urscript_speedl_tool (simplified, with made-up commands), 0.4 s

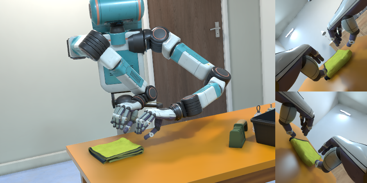R -100 440 1491, -40 79 -46, -38 -60 -71, 26, tips 15 27 122, 21 68 123, 4 68 122, -12 69 119, -28 71 108. L -26 441 1404, -61 74 -28, 71 67 21, 26, tips 15 -27 122, 21 -68 123, 4 -68 123, -13 -68 119, -28 -71 108. Camera 507, -2 20 98, 100 10 0

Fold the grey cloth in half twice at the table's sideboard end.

right: speedl(in_tool([-0.052, 0.098, -0.025, 0.51, 0.31, -0.12]), a=5)
right: rq_move(183)
right: set_thumb([0.000, 0.000, 0.000])
right: set_index([0.000, 0.000, 0.000])
right: set_middle([0.000, 0.000, 0.000])
right: set_ring([0.000, 0.000, 0.000])
right: set_little([0.000, 0.000, 0.000])
left: speedl(in_tool([-0.014, -0.034, -0.090, -0.34, -0.02, -0.25]), a=5)
left: rq_move(183)
left: set_thumb([0.000, 0.000, 0.000])
left: set_index([0.000, 0.000, 0.000])
left: set_middle([0.000, 0.000, 0.000])
left: set_ring([0.000, 0.000, 0.000])
left: set_little([0.000, 0.000, 0.000])
